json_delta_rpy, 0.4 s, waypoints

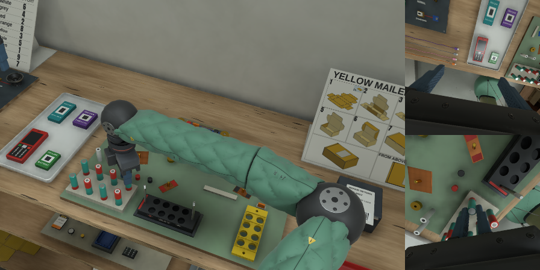R 709 75 879, 0 0 -100, -69 -73 0, 16. L 748 477 1112, 0 0 -100, 0 -100 0, 110. Camera 122 -286 1689, 70 19 -69, 33 -94 7

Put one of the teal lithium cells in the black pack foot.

{"right": {"position": {"x": -1.0, "y": -15.5, "z": 40.4}, "rotation": {"roll": 0.0, "pitch": -0.1, "yaw": 0.0}, "grip": 0.00}, "left": {"position": {"x": 0.3, "y": -0.1, "z": -0.2}, "rotation": {"roll": 0.0, "pitch": -0.1, "yaw": 0.0}}}
